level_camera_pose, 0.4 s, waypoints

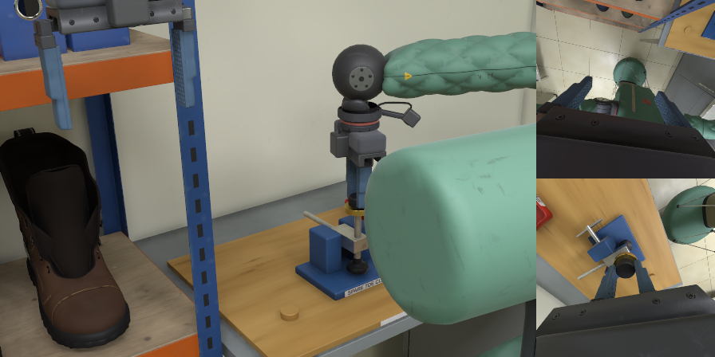R 134 431 1011, -1 100 0, 26 0 -96, 31. L -140 152 600, 0 100 0, 86 0 52, 110. Base. Camera 1515, -1 36 93, 100 4 0
R533608503499600500526500404031 L465538400500600500586500552110 B500500500

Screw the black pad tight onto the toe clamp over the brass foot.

R533608503500600499444499417000
